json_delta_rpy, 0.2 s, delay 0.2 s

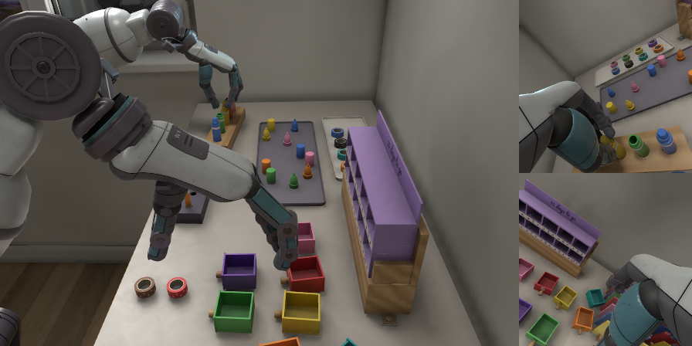R 683 -154 228, 0 0 -100, 100 0 0, 119, tips 21 -14 152, 30 130 154, 6 130 155. L 604 550 106, 1 0 -100, -98 -21 -1, 13, tips 21 -40 154, 33 -72 154, 9 -75 153. Base. Camera 752 -498 554, -4 83 -55, 100 2 -4

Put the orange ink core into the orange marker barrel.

{"left": {"position": {"x": -2.9, "y": -22.2, "z": 7.3}, "rotation": {"roll": 0.1, "pitch": -0.2, "yaw": 0.0}, "grip": 0.24, "thumb": {"thumb_x": 0.0, "thumb_y": 5.3, "thumb_z": -0.1}, "index": {"index_x": 0.0, "index_y": -6.6, "index_z": 0.5}, "middle": {"middle_x": 0.0, "middle_y": -1.4, "middle_z": -0.6}}}
